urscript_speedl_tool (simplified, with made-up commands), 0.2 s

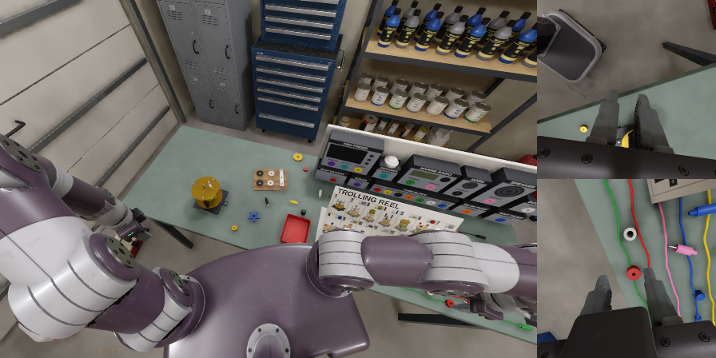R 642 798 28, -1 100 0, 42 0 91, 42. L -412 656 211, -1 100 0, -67 -1 74, 22. Base. Camera 897, 0 84 54, 100 0 0

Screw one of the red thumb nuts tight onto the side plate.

right: speedl(in_tool([-0.104, -0.004, 0.139, 0.00, 0.00, 0.00]), a=5)
right: rq_move(142)
left: speedl(in_tool([-0.002, -0.001, -0.001, 0.00, 0.00, 0.00]), a=5)
left: rq_move(196)
set_base([0.000, 0.000, 0.00])
